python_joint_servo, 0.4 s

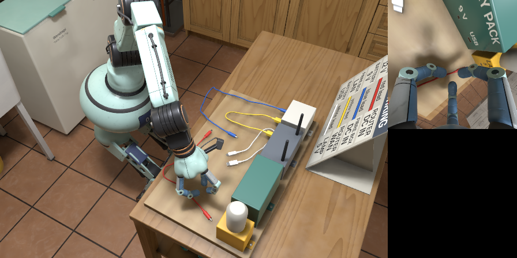R joints 42 22 84 27 49 9, 494 -353 935, 38 -4 -92, 40 -89 20, 25, tips 0 -21 133, 17 10 132, -18 11 133. Torso joints 132. Base. Camera 767 -814 1825, -35 55 -76, 86 51 -3
arm.servo_j([0.726, 0.381, 1.471, 0.475, 0.853, 0.153])
arm.gripper.move(0.025)
arm.move_thumb(0.000, -0.021, 0.133)
arm.move_index(0.017, 0.010, 0.132)
arm.move_middle(-0.018, 0.011, 0.133)
torso.move(0.132)
base.move(0.000, 0.000, 0.000)

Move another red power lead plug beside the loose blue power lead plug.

arm.servo_j([0.727, 0.470, 1.429, 0.490, 0.729, 0.305])
